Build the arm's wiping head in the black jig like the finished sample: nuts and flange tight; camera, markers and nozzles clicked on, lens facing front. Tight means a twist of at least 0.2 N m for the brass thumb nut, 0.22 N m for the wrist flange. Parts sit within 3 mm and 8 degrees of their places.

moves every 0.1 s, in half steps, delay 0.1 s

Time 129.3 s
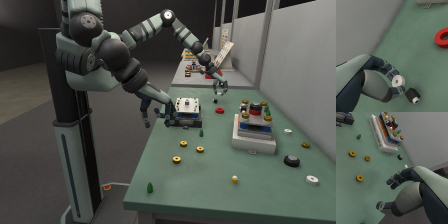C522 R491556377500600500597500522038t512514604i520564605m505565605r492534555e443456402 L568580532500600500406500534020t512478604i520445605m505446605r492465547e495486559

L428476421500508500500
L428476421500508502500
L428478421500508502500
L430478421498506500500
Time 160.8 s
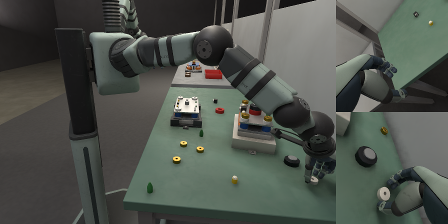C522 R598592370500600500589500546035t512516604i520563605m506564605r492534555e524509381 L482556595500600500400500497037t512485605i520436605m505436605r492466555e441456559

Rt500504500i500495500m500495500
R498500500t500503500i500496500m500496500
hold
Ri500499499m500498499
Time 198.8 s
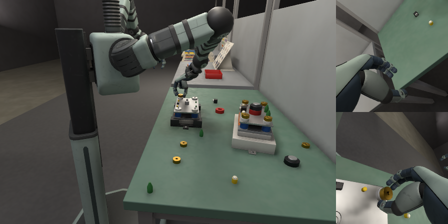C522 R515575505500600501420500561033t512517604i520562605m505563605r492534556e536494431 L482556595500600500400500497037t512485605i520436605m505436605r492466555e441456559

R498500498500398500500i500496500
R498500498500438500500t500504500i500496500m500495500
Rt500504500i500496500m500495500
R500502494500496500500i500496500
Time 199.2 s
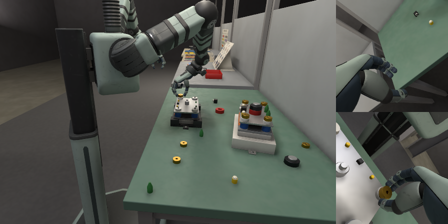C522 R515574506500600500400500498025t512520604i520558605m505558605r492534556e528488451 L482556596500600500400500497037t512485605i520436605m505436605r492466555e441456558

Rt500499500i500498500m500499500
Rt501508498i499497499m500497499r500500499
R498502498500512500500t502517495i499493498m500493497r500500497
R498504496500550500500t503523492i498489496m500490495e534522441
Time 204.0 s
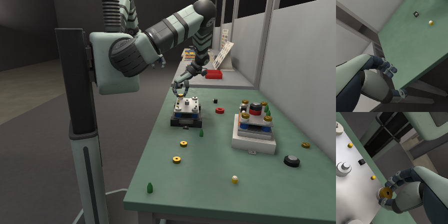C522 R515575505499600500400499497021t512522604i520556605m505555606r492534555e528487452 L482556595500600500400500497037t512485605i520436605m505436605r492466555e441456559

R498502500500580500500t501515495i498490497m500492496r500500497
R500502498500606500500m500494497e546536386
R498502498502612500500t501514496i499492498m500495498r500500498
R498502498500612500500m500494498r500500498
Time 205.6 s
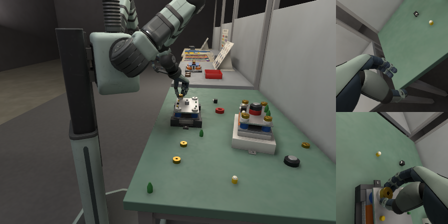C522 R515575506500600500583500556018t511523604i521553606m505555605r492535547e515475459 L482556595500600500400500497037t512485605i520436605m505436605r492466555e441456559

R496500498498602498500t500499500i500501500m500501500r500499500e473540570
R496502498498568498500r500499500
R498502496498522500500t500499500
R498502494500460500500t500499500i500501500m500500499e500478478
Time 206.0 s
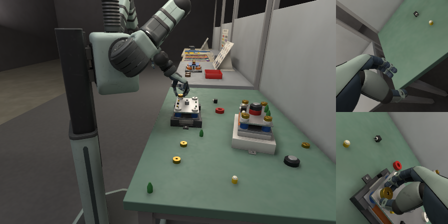C522 R514574506500600500600500496022t511522604i521555606m506557605r492535547e508480473 L482556595500600500400500497037t512485605i520436605m505436605r492466555e441456559

R498502494500416500500t500497500i500503500m500502500
R498502494500400500500t500494500i499508499m500506499r500499502
R498502496500402500500t501495500m500506500r500499504
R500502498502408500500t501497501i499504500r500500506
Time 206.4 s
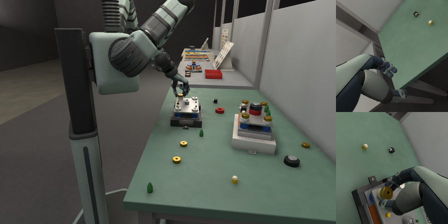C522 R514574505500600500591500541027t511519604i521558606m506559605r492535547e512476464 L481556595500600500400500497037t512485605i520436605m505436605r492466555e441456558

R500502500502416500500m500501500r500499505
R500502498500418500500m500499500r500500504e581556368
R498500496500418500500r500500503
R498500498500416500500r500500502
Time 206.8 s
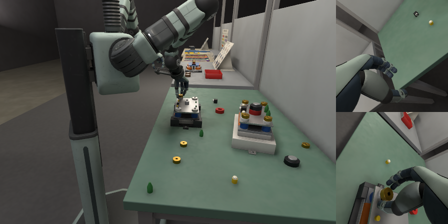C522 R514575506500600500550500587034t512516605i520562606m506563605r492534554e529483440 L482556595500600500400500497037t512485605i520436605m505436605r492466555e441456559

R500502500500412500500
R500502500500402500500
R500502500502392500500e512530477
R500502498502388500500
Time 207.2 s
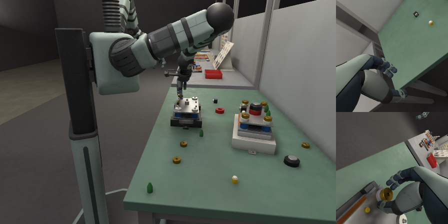C522 R514575505500600500489500599034t512516605i520562606m506562605r492534555e535493423 L482556595500600500400500497037t512485605i520436605m505436605r492466555e441456559

R502502498500386502500
R500502498500386500500
R498502498500386500500t501503500i500497500m500499501
R498500498500386500500t501506500i500494500m500496501
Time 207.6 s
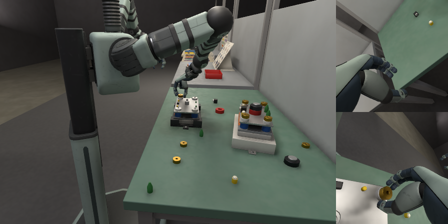C522 R515575505500600500420500561034t512516605i520562606m506562605r492534555e536493431 L482556595500600500400500497037t512485605i520436605m505436605r492466555e441456559

R498500498500396500500i500494500
R498500498500438500500t500506500i500494500m500494500
R498500496500478500500t500505500m500494500
Rt500507498i499496499m500497499r500500499
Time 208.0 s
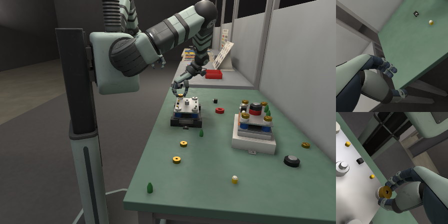C522 R515575506500600500400500497024t513521605i520557606m506558606r492534555e528487452 L482556596500600500400500497037t512485605i520436605m505436605r492466555e441456559

Rt501515495i499492497m499494497r500500498
R500502496t503519493i499489496m499493496r500500497
Rt502512497i499492498m500496498
Rt503514496i499490497m500494498r500500498
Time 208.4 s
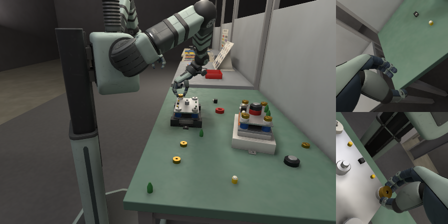C522 R515575506500600501400500496018t512524604i520556605m505555604r492534554e528487452 L482556595500600500400500497037t512485605i520436605m505436605r492466555e441456559

R498502496500528500500t502515496i498489497r500500498e520516469
R498502494500572500500r500500498
R498500494500602500500t503515495m500497499r500500498
R498502494500612500500t504516495m500497499r500500498
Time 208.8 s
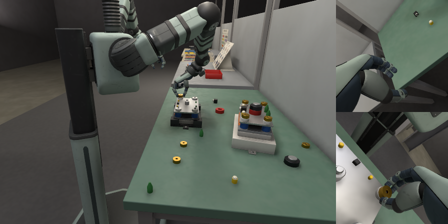C522 R515575506500600500402500519018t511524604i520555605m505553604r492534551e532490444 L482556595500600500400500497037t512485605i520436605m505436605r492466555e441456559

R496502496500612500500e521528402
R494500496500614500500t505517495i498489497m500495498r500501498
R494502498500614500500
R492502499500612500500
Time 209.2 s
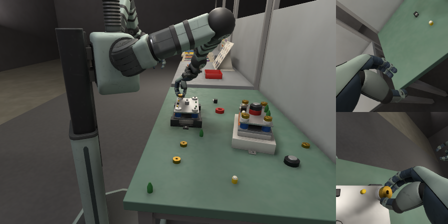C522 R515575505500600500446500584018t510524604i520555605m505554604r492534549e537495424 L482556595500600500400500497037t512485605i520436605m505436605r492466555e441456559

R492500499500604500500t506516495i498491497m500496499r500501499e491476519
R492500499500594500500
R492500499500586500500t507514496m500496499
R492502499500582500500r500501499
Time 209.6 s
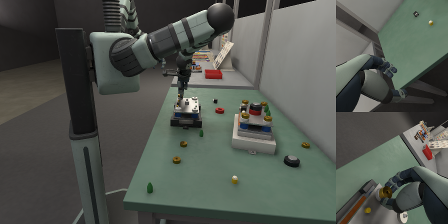C522 R515575505500600500518500598018t510524604i520555605m505554605r492535548e535491426 L482556595500600500400500497037t512485605i520436605m505436605r492466555e441456559

R494502500500582498500t507514496
R494500500500582498500
R494500500500586498500e411462627
R494502500498592500500
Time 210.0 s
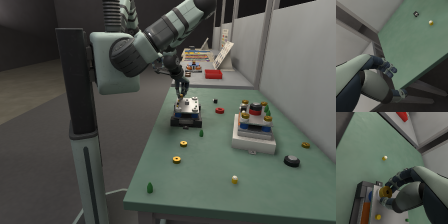C522 R515575505500600500570500572018t511524604i519556605m504554605r492536547e523479450 L482556595500600500400500497037t512485605i520436605m505436605r492466555e441456559

R496502502498600498500t502506499i500496499m500498500
R496500502500606498500t499500500i500499500m500501500e446522582
R496500502500580498500t500499500i500501500e482534551
R498502500500538500500
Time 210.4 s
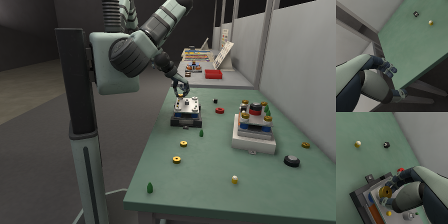C522 R515574505500600500599500510020t511523604i520556606m504554605r492536547e508478471 L482556595500600500400500497037t512485605i520436605m505436605r492466555e441456559

R500502496500478500500t501499500i499501500m500500499e493484490
R498502494500426500500t500498500i500502500m500501500
R498500494500402500500t500494500i500505500m500505500r500499501
R498502496500400500500t501494500m501507500r500499504
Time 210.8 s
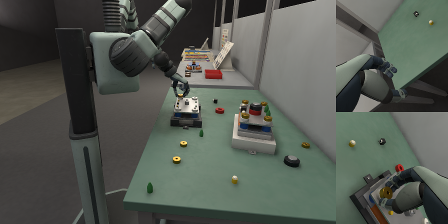C522 R514575505500600500598500518023t512521604i519558606m504557605r492536547e509478470 L482556595500600500400500497037t512485605i520436605m505436605r492466555e441456559

R500502498502406500500t501496500i500503500r500497505
R500502498502412500500m501502500r500498506
R500502498502418500500r500499505
R498502498500418500500
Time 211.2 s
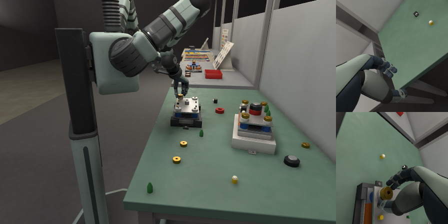C522 R514575505500600500565500576034t512517604i520562606m505563605r492534552e525480448 L482556595500600500400500497037t512485605i520436605m505436605r492466555e441456559

R498502498500416500500e550566384
R500502498500414500500r500500501
R500502498500406500500
R500502498500396500500
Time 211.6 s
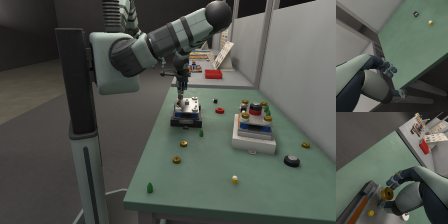C522 R514575505500600500512500599033t512516604i520562606m505562605r492534555e535492426 L482556595500600500400500497037t512485605i520436605m505436605r492466555e441456559

R500502500502388500500
R500502500502386500500e503504540
R500502498500386500500
R500502498500386500500t500501500i500498500m500499500
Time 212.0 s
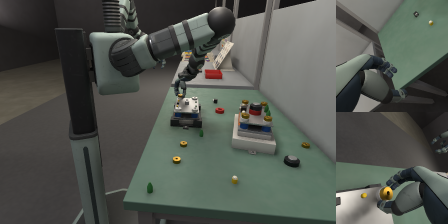C522 R515575505501600501439500579033t512516604i520562606m505562605r492534555e536495425 L482556595500600500400500497037t512485605i520436605m505436605r492466555e441456559

R500500498500386500500t500505500i500494500m500496500
R498500498500390500500m500495500
R498500498498424502500t500505500i500494500m500495500
R498500496498468500500t500504500i500498499m500495500
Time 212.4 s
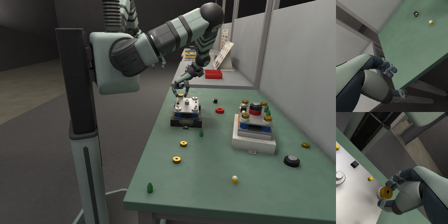C522 R515575506500600501401500511027t512520604i520558606m505559605r492534555e531489447 L482556595500600500400500497037t512485605i520436605m505436605r492466555e441456559

R500500494500494500500t500504500m500496500
Rt501505499i500495499m500499500
R500502496500502500500t501511497i499492498m500496498r500500498
R498502496500532500500t502517494i499489497m500493496
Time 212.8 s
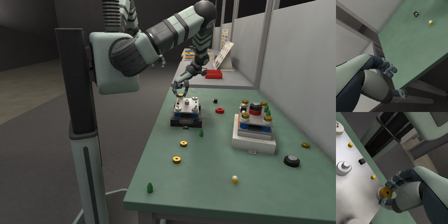C522 R515575505499600500400499496021t512522605i520557605m505556606r492534555e528488452 L482556595500600500400500497037t512485605i520436605m505436605r492466555e441456559

R498502496500570500500t502517494m500492496r500500497e542530417
R498502494500592500500t502514496i499491498m500494498
R498502494500598500500t502514496r500500498
R496502496500600500500t504516495i498491498m499493498r500500498
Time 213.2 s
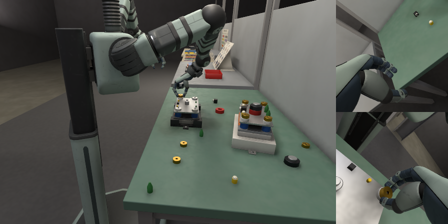C522 R515575505500600500407500536018t511524604i520555605m505555604r492534552e535493438 L482556595500600500400500497037t512485605i520436605m505436605r492466555e441456559

R496502496500600500500t505518494i498490497m499491497r500500498
R496502496500600500500t505520493i498489496m499491496r500500498e502512442
R496502498500600500500r500500498
R496502496500598500500t505519494i498490497m500492497r500500498
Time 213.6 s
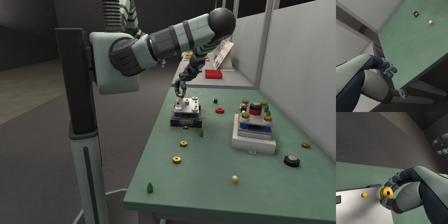C522 R515575505500600500453500588018t511524604i520554605m504555604r492534550e537496423 L482556595500600500400500497037t512485605i520436605m505436605r492466555e441456559

R496502496500598498500t505519493r500501498
R496502496500592498500e484458559
R496502498500586498500
R496502498498580500500t503511497i499493498m500495498
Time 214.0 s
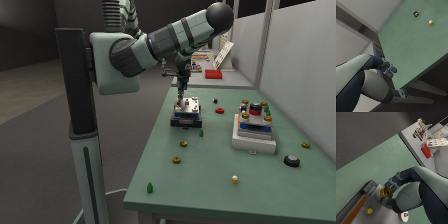C522 R515575505500600500521500598018t511525604i520555605m504555605r492534548e535491427 L482556595500600500400500497037t512485605i520436605m505436605r492466555e441456559

R498502496498578500500t500502500i500499500m500499500
R498502496498578498500t500499500i500501500m500501500e426450623
R498502496500556496500
R500502496500522498500t501499500i500501500
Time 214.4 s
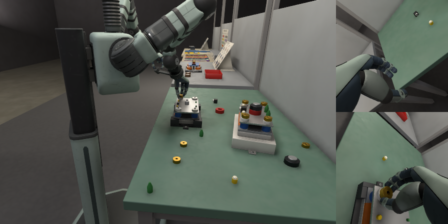C522 R514575505500600500570500571020t511523604i521556606m504556605r492535548e524480450 L482556595500600500400500497037t512485605i520436605m505436605r492466555e441456559

R502502494500480500500m500500499
R500502494498444500500t500496500i500504500m500503500
R500502496500426500500t501494500i499506500m500506500r500499503
R498502498500420500500i499506499m501506500r500499505
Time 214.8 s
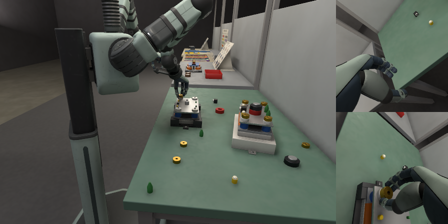C522 R514575505500600500564500577024t511522604i521558606m504558605r492535548e526481447 L482556595500600500400500497037t512485605i520436605m505436605r492466555e441456558

R498502500502420500500i500503499m501503500r500500506
R498502500502414500500m501500500r500500505
R500502498502406500500i500499500e519548434
R502500498502400500500
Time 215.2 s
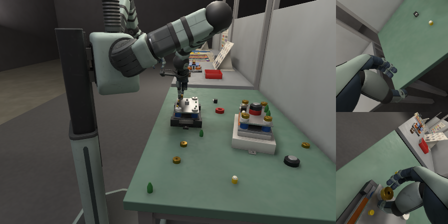C522 R514575505500600500512500599034t512517604i520563605m505563605r492534554e535492425 L482556595500600500400500497037t512485605i520436605m505436605r492466555e441456559

R502500500502398500500
R500502500500400500500
R498502500500400500500e498494556
R498502498500400500500
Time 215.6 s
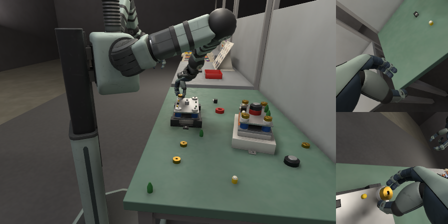C522 R515575505500600500444500583033t512516604i520562605m505563605r492534555e537496424 L482556595500600500400500497037t512485605i520436605m505436605r492466555e441456559

R500502496500400500500
R500500496500402500500t500503500i500497500m500496500
R498500498500404500500t500504500i500496500
R498500498500434500500m500495500
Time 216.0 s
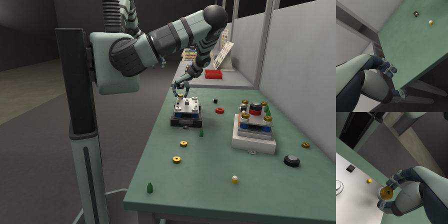C522 R515575505500600500403500526032t512517604i520561605m505562605r492534555e533491442 L482556595500600500400500497037t512485605i520436605m505436605r492466555e441456559

R498500498500472500500t500504500i500496500m500495500
R500502494500494500500i500496500m500496500
Rt500503500m500496500
R500502496500502500500t500504500m500501500
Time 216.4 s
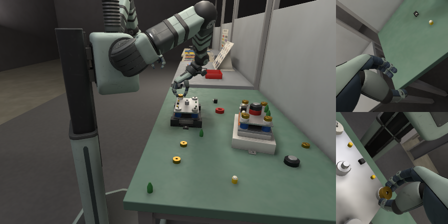C522 R515575505499600500400499496023t512521604i520557605m505556605r492534555e529488452 L482556595500600500400500497037t512485605i520436605m505436605r492466555e441456559

R500502498500522500500t500504500i500501500
R500502498500546500500t501507498i500497499m500495498
R500502496500560500500t502517495i499491498m499489496r500500498e535528427
R498502496500564500500t502518494i498489497m499488496
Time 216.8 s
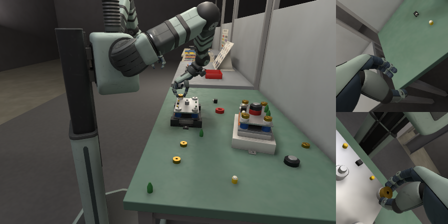C522 R515575505499600500401499511021t512523604i520557605m506557605r492534555e531490447 L482556595500600500400500497037t512485605i520436605m505436605r492466555e441456559

R498502496500566500500t503519494i498489497m499489496r500500497
R498502498500564500500t504521492i498488496m500488495
R498502498502544500500t505524491i498487496m500487495r500500498
Rt506526489i498486495m500486494r500500498
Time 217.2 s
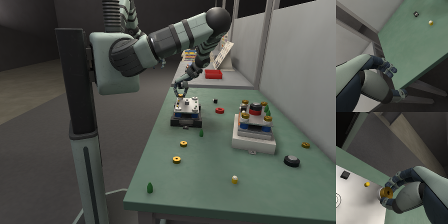C522 R515575505499600500416500555018t511524604i520554605m505555605r492534552e536495432 L482556595500600500400500497037t512485605i520436605m505436605r492466555e441456559

R500500498500504500500r500500498
Rr500500498
Rr500500498
hold
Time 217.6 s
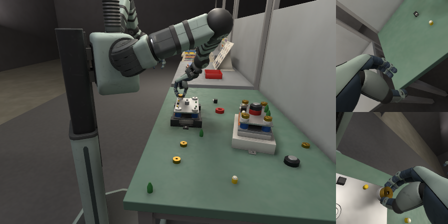C522 R515575505499600500421499562017t511524604i520554605m505555605r492534550e536495430 L482556595500600500400500497037t512485605i520436605m505436605r492466555e441456559

hold
Rt506526489r500501499
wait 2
R500500496500512500500
R500500496500524500500t507526489r499501499
R498500496500530500500
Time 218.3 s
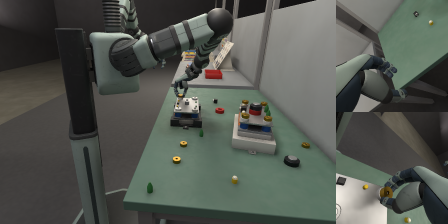C522 R515575505499600500423499564017t511525604i520554605m505555605r492535548e536496429 L482556595500600500400500497037t512485605i520436605m505436605r492466555e441456559

R498498496500530500500
R498500496500532500500
R498500498500532498500
R498500498500530498500e503506482
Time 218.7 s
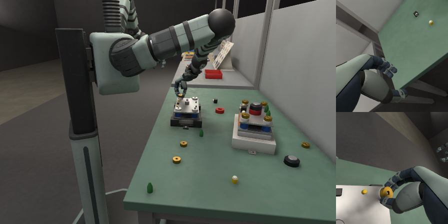C522 R515575505499600500438499579017t512525604i520554605m505555605r491536547e537496425 L482556595500600500400500497037t512485605i520436605m505436605r492466555e441456559

R498500496500530500500
R498500496502530500500
R498500498500528500500
R498500498500518500500
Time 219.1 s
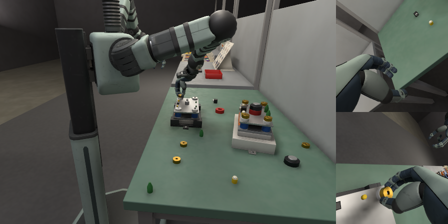C522 R515575505500600501457500590017t512524604i520554605m505555605r491536547e537497421 L482556595500600500400500497037t512485605i520436605m505436605r492466555e441456559

R498500498500508500500
hold
hold
R498498498500512500500
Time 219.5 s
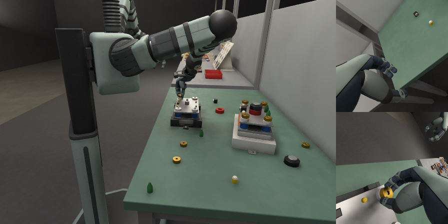C522 R515575505500600500465500594017t512524604i520554605m506555605r491536547e537497421 L482556595500600500400500497037t512485605i520436605m505436605r492466555e441456559

R496498498500524500500
R496498498500530500500
R496498498500532500500
R498498498500532500500
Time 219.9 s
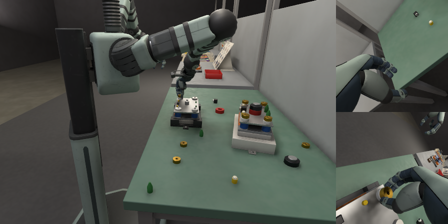C522 R515575505500600500478500597017t511524604i520554605m506555605r491536547e537497421 L482556595500600500400500497037t512485605i520436605m505436605r492466555e441456559

R498498498500530500500t508527489i497486495r500501500
R498498498500530498500
R496498498500532498500
R498498498500532500500
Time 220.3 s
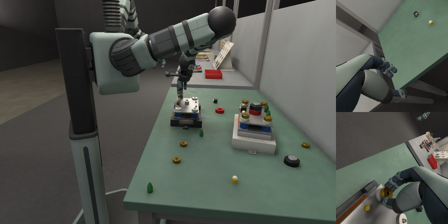C522 R515575505500600500499500600018t511524604i520554605m506555605r491536547e536495422 L482556595500600500400500497037t512485605i520436605m505436605r492466555e441456559

R498498498502528500500
R498500498502518500500t510527488
hold
hold
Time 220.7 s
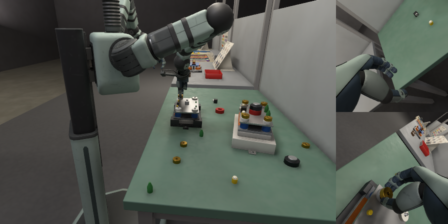C522 R515575505500600501518499598018t510524604i520554605m506555605r491537547e535492426 L482556595500600500400500497037t512485605i520436605m505436605r492466555e441456559

R500498498500514500500e497494510
R500498496500526500500
R500498496500530500500
R500498496498530498500
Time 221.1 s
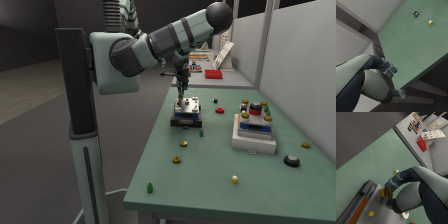C522 R515575505500600501527499596018t511524604i520554605m506555605r491537547e535491428 L482556595500600500400500497037t512485605i520436605m505436605r492466555e441456559

R498500496498532498500
R500500496500532500500
R500502496500490500500
R500500496
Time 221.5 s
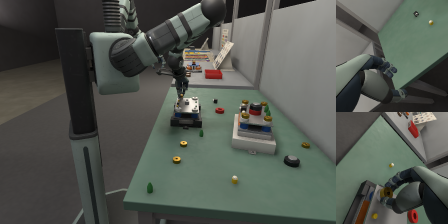C522 R515575505500600500546500589018t511525604i520554605m506556605r491537547e531486437 L482556595500600500400500497037t512485605i520436605m505436605r492466555e441456559

hold
hold
hold
R496500498500516500500
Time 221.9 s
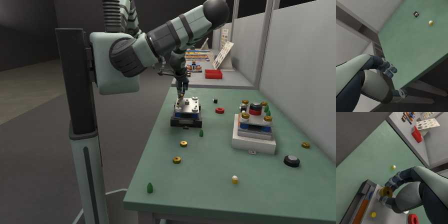C522 R515575505501600500537500593018t513525604i520555605m506555605r491537547e533488433 L482556595500600500400500497037t512485605i520436605m505436605r492466555e441456559

R496500498502530500500
R496500498502536500500
R496500498500538500500
R500500496498538500500t505525490m499483493
